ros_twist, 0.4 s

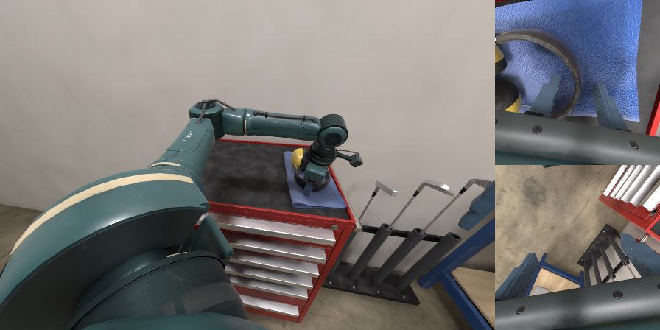R 401 -38 1158, 0 0 -100, 0 100 0, 110. L 478 295 989, 14 16 -98, -88 -44 -20, 46. Camera 80 73 1335, 48 69 -54, 82 -57 0

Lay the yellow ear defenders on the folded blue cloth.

right_twist: {linear: {x: 0.000, y: 0.000, z: 0.000}, angular: {x: 0.00, y: 0.00, z: 0.00}}
right_gripper: {position: 0.110}
left_twist: {linear: {x: 0.000, y: 0.000, z: 0.006}, angular: {x: 0.00, y: 0.00, z: 0.00}}
left_gripper: {position: 0.056}
